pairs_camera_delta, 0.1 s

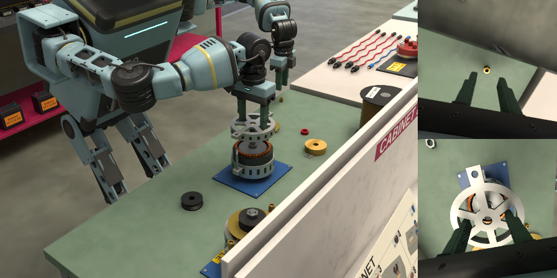R 119 -47 1259, 5 86 51, -76 -30 58, 59. L 268 -200 1704, 4 85 53, 57 -46 68, 36. Base. Camera 784, -5 -86 -51

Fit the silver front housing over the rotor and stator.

R: position x=+0 y=-1 z=-1 grip=-11 | L: position x=+1 y=+7 z=+7 rotation rx=-0.2 ry=-1.2 rz=-1.2 | base forward=+0 left=+0 turn_left=+0.0
